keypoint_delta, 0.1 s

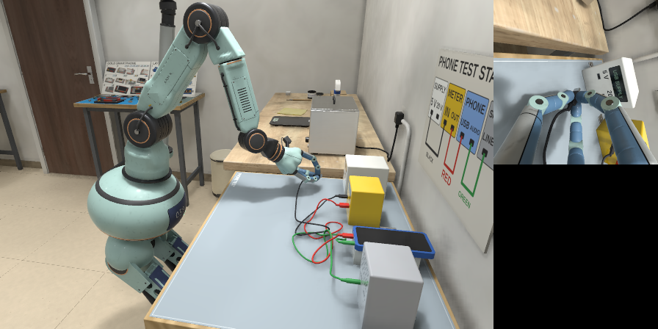R 216 441 982, 81 55 19, 47 -42 -78, 6, tips 0 -12 147, 8 5 146, -10 7 147. Base. Camera 489, -1 38 93, 100 2 0

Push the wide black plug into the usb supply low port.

R501500499502497498496502507t500505498i497498498m505495497 B500500500
